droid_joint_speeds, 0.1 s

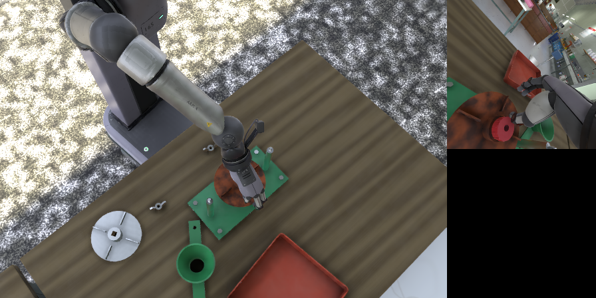R joints 137 10 12 87 -64 -27 69, 620 -173 133, 0 0 -100, 95 -32 0, 43, tips 6 15 103, 20 71 105, 5 72 105, -8 34 55. Torso joints 712. Base. Camera 766 -439 1139, -25 28 -93, 74 67 0

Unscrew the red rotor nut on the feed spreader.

[0.00, 0.00, 0.00, 0.00, 0.00, 0.00, 0.00, 0.39, 0.013, -0.008, -0.008, 0.000, 0.000, 0.000, 0.000, 0.000, 0.000, 0.000, 0.000, 0.000, 0.000, 0.000, 0.000, 0.00]
